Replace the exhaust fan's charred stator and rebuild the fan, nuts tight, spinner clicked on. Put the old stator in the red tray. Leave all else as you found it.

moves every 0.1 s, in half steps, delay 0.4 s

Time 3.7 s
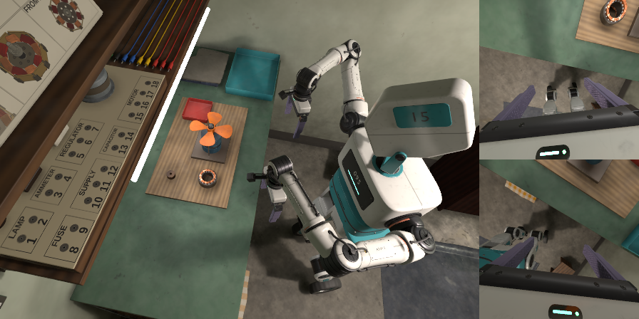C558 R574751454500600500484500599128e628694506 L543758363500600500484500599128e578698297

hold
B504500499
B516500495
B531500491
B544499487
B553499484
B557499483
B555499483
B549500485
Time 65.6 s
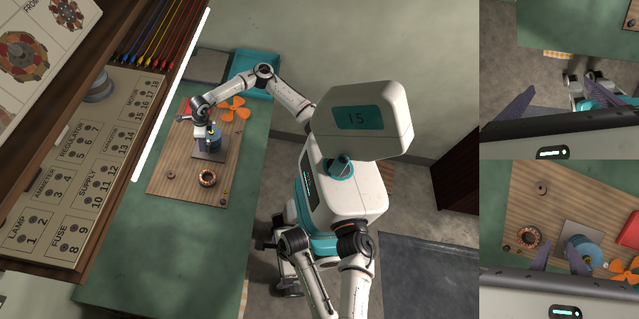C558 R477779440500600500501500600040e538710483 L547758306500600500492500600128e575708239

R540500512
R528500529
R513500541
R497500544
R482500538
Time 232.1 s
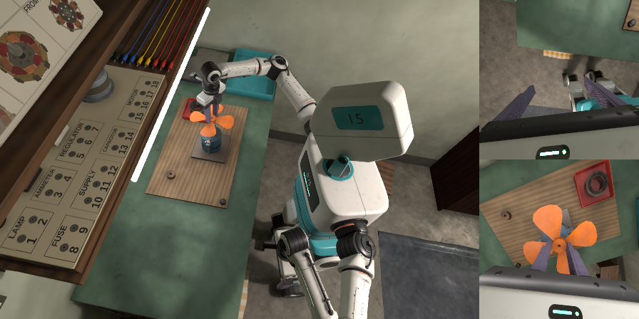C558 R486760464500600500563500577037e552709495 L546758306500600500492500600128e575708239

hold
R500506500
R501514502
R501514502
R500510500
hold
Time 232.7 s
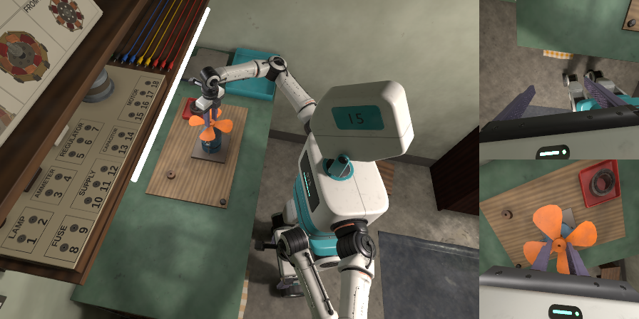C558 R485763464499600500562500578037e552710495 L546758306500600500492500600128e575708239

hold
R500500500
hold
R500502500
R500510500
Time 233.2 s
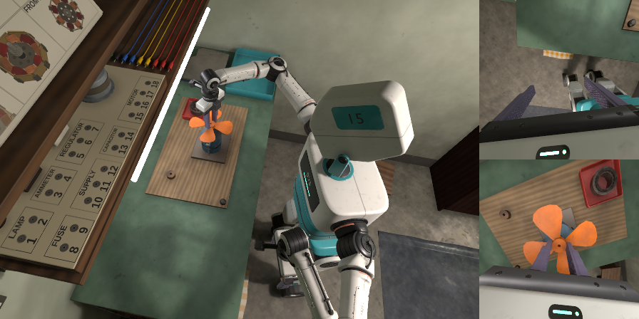C558 R485766464499600500563500578037e553710496 L546758306500600500492500600128e575708239

R500520500
R500524500
R500522500
R500516500
R500512500
hold
R500502500
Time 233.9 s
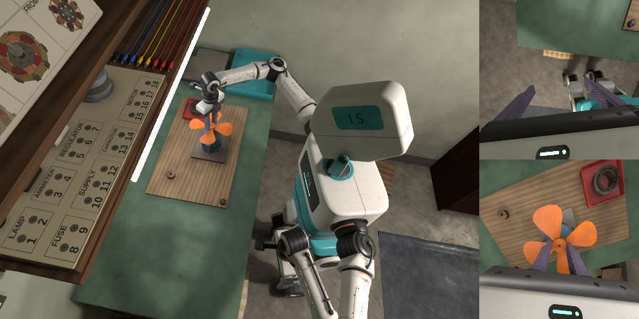C558 R485770464500600500562500578037e553712496 L546758306500600500492500600128e575708239

hold
hold
R500500500500500500510
hold
hold
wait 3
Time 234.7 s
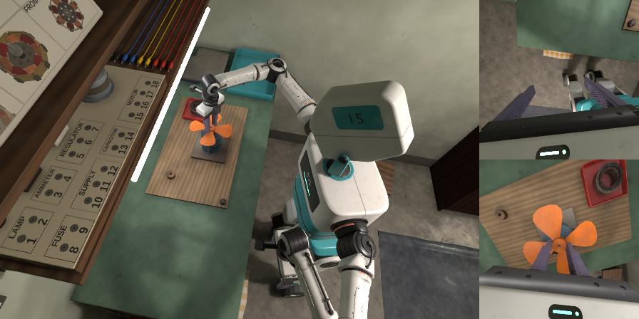C558 R485772464499600500563500578037e553713496 L547758306500600500492500600128e575708239

R500492500
R500476500
R501462492500498500500e496484495
R503460482500496500500e494476492
R507466464500494500500e490482490
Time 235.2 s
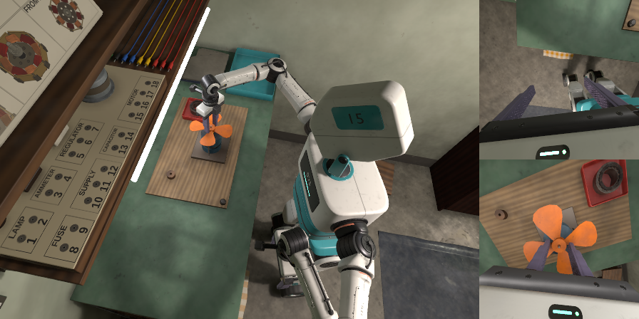C558 R485772464499600500563500578047e553712496 L546758306500600500492500600128e575708239

R512476439500492500500e480488485
R515490419500490500500e474488480
R518502404499488498500e471488477
R518516398499486498500
R518526398500484500500
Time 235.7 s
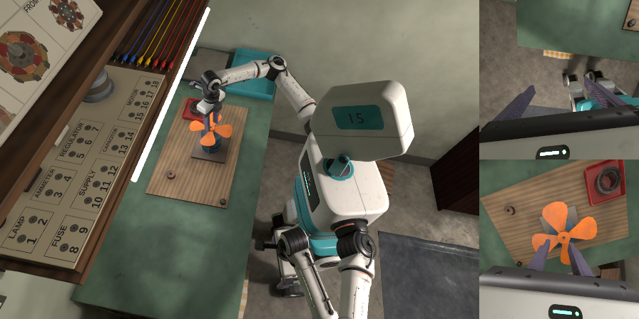C558 R487763455499600500559500581047e551708494 L547758306500600500492500600128e575708239

R518532401500482500500
R518536404499482498500
R519542405497484500500e459502458
R517546407497484500500e459504456
R517552412500482500500e456510448
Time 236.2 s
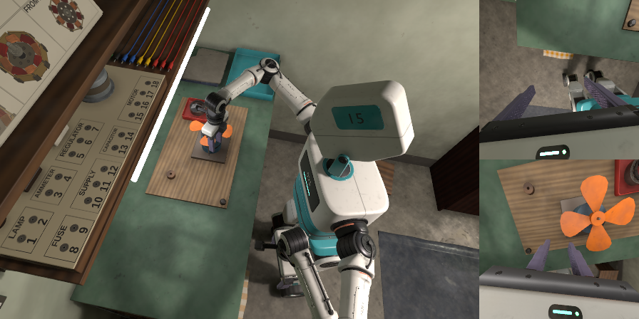C558 R492767428499600501547499588047e540706485 L547758306500600500492500600128e575708239

R515560416500484500500e459516448
R515566419497484500500e461522444
R512572426497484500500
R511576440498488501500
R509574457498490501500
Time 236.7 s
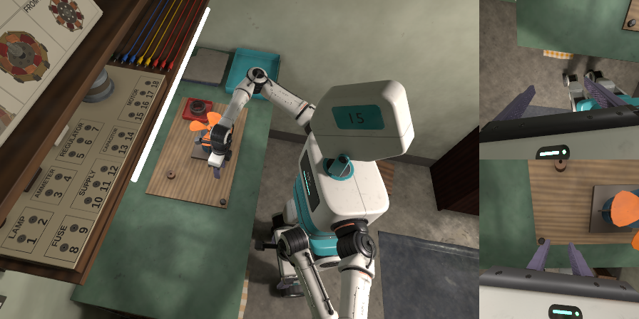C558 R497781403500600501532499595047e528708471 L546758306500600500492500600128e575708239

R506564472498492501500
R503548488
R500528497500498500500
R500510500500498500500
R500502500
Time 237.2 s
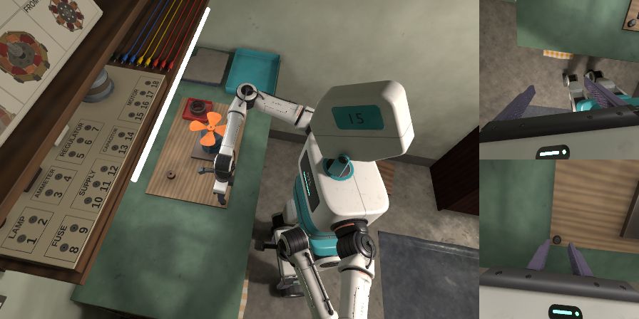C558 R500801389500600500521500598047e521717459 L546758306500600500492500600128e575708239

R500500500
hold
R500504500
R500512500
R500520500
R500528500
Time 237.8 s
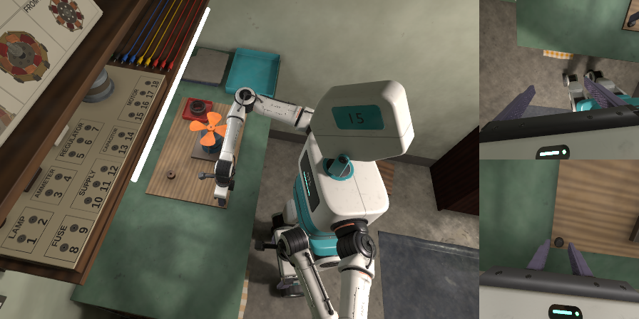C558 R500804388500600500520500598047e521719458 L546758306500600500492500600128e575708239

R500528500
R500520500
R500512500
hold
hold
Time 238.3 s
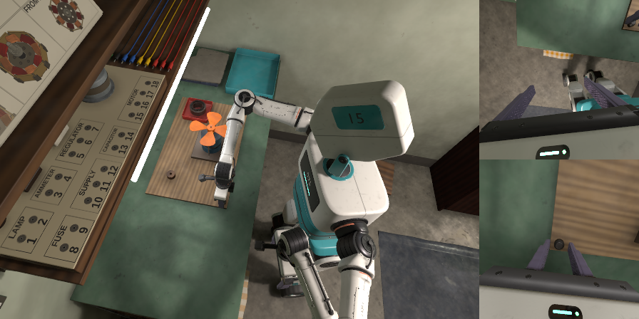C558 R500810388500600500520500598047e520722458 L546758306500600500492500600128e575708239

hold
R500500500500500500460
R500500500500500500460
R500500500500500500460
hold
R500500500500500500466
hold
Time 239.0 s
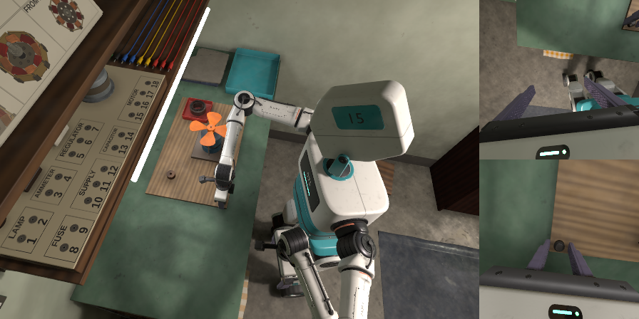C558 R500812388500600500520500598047e520723457 L546758306500600500492500600128e575708239

R500494500
R500482500
R498462501
R498440507
R498422517e511458520
R495412532e519450533
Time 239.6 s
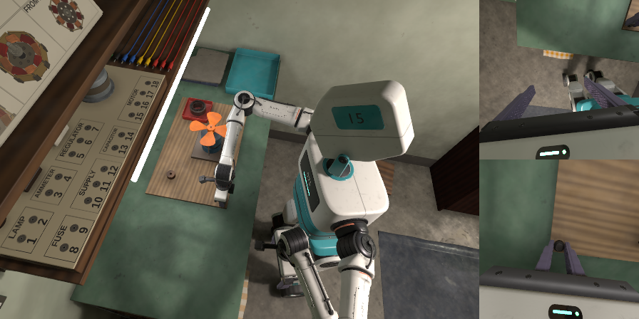C558 R500811388500600500520500598027e520722458 L546758306500600500492500600128e575708239

R490410549
R487416564
R486426575
R485438584
R483446591
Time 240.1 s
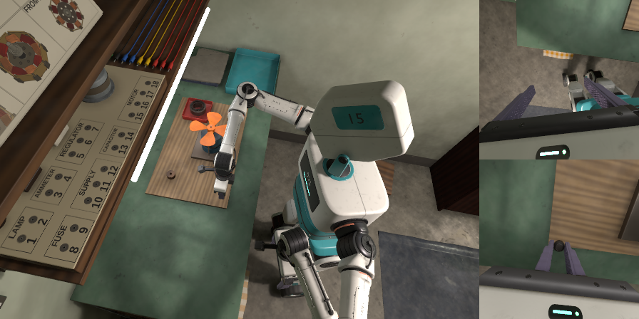C558 R499791393499600500520500598027e525712465 L547758306500600500492500600128e575708239

R482454596
R480460600e547494549
R479468602e545496543
R479472602e540504537
R480478603e540504534
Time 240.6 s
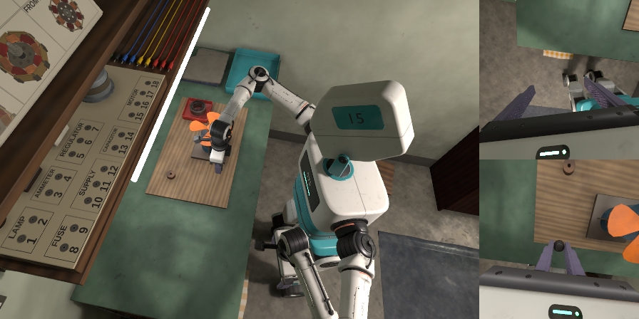C558 R495773416500600499520501598027e536708481 L547758306500600500492500600128e575708239

R480484603
R480488600
R483494588
R488500568
R492506547
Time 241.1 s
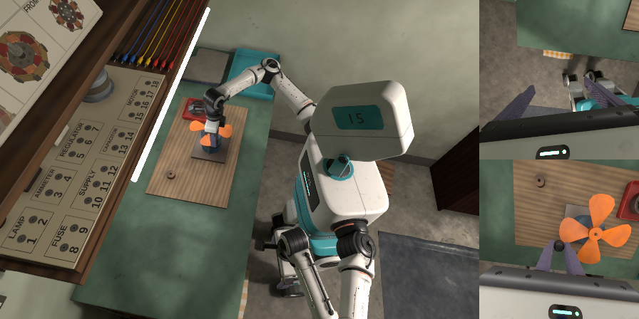C558 R489765444500600499520501598027e548708492 L546758306500600500492500600128e575708239

R494510525
R498512507
R498508501
hold
hold
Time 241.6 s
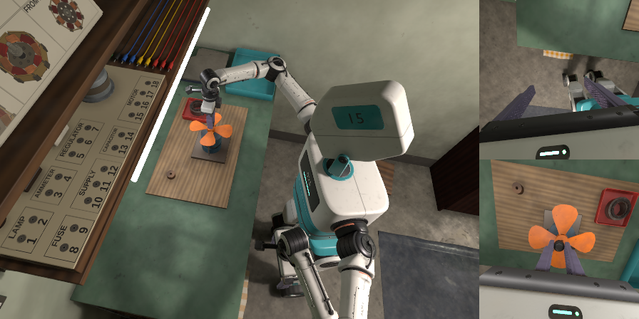C558 R485765463500600500520500598027e552711495 L547758306500600500492500600128e575708239

hold
R500506500
R500512500
R500512500
R500510500
hold
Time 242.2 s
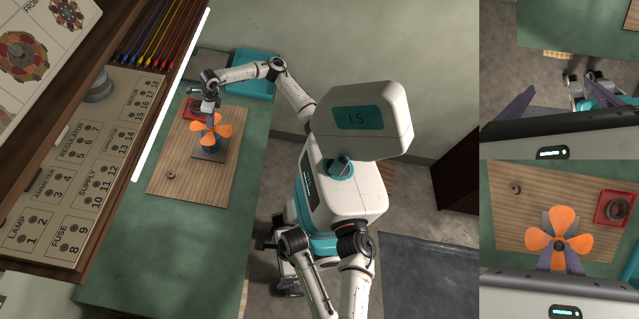C558 R485766464500600500520500598027e552711495 L546758306500600500492500600128e575708239

R502502499
hold
hold
R500508500
R500514500
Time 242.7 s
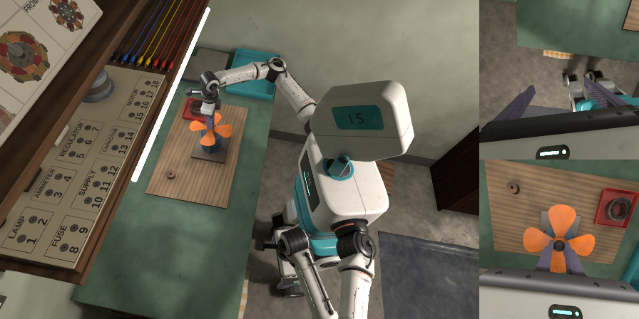C558 R485769464500600500520500598027e552712496 L546758306500600500492500600128e575708239

R500516500
R500516500
R501516502
hold
R501510502
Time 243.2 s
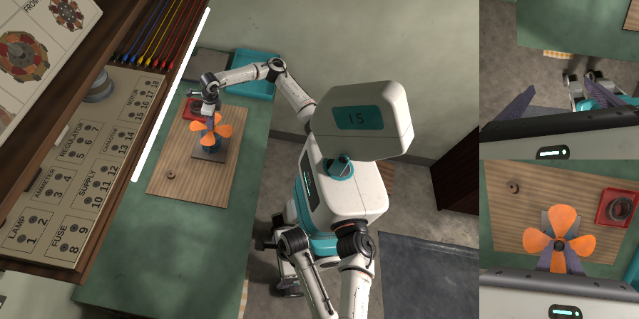C558 R485770464500600500520500598027e552712496 L547758306500600500492500600128e575708239

R501504502
R498500501
R500496500
hold
hold
hold
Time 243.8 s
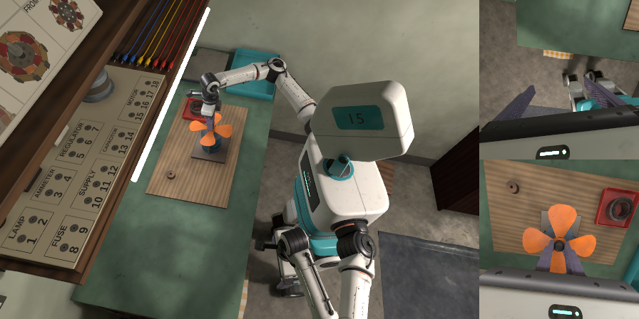C558 R485770464500600500520500598027e552712496 L547758306500600500492500600128e575708239

R500496500500500500518
hold
hold
hold
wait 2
R500492500
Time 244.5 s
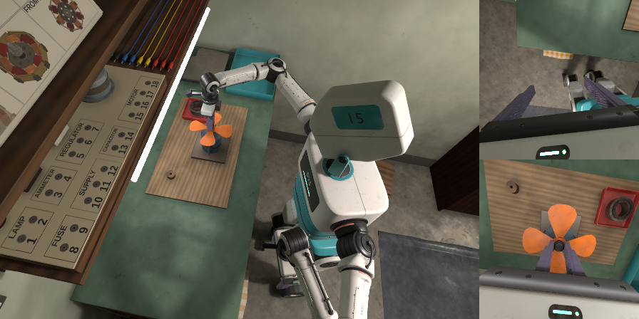C558 R485770464500600500520500598030e553712496 L546758306500600500492500600128e575708239

R500476500
R502466499
R505464493e500484497
R515468480e504482499
R530472463
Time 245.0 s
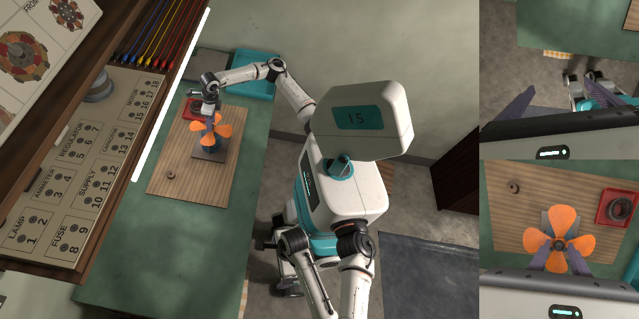C558 R485768464500600500520500598045e552711496 L546758306500600500492500600128e575708239

R543476448
R553480432
R561488423
R561492420
R558494425
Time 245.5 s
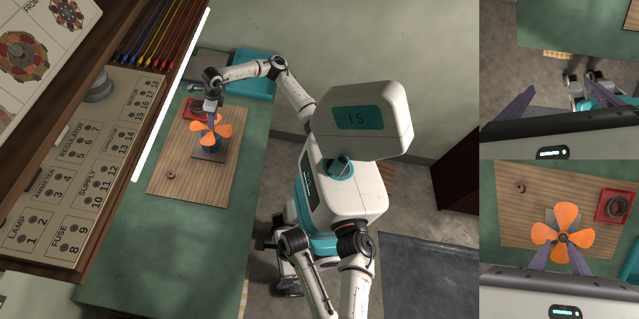C558 R490759458499600500520500598045e553708495 L546758306500600500492500600128e575708239

R553496432
R542498446e494484492
R528500462
R517500476
hold
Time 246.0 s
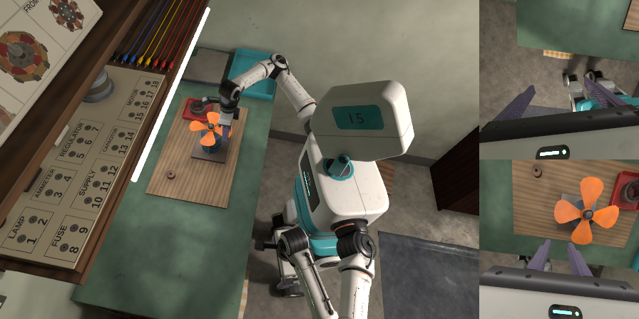C558 R506756438499600501520499598045e552706494 L547758306500600500492500600128e575708239

hold
hold
hold
hold
hold
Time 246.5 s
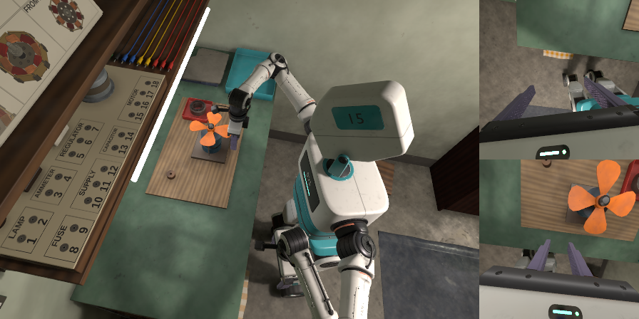C558 R512756430500600500520500598045e551704493 L546758306500600500492500600128e575708239

hold
hold
hold
hold
hold
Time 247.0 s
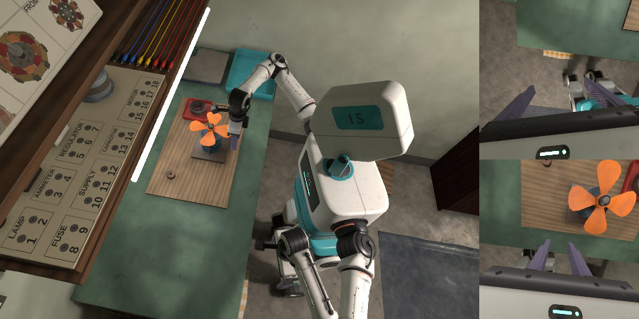C558 R512756430500600500520500598045e551704493 L546758306500600500492500600128e575708239

hold
hold
hold
hold
hold
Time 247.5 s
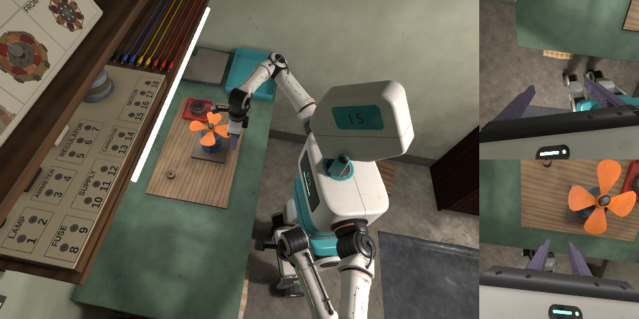C558 R512756430500600500520500598045e551704493 L546758306500600500492500600128e575708239

done
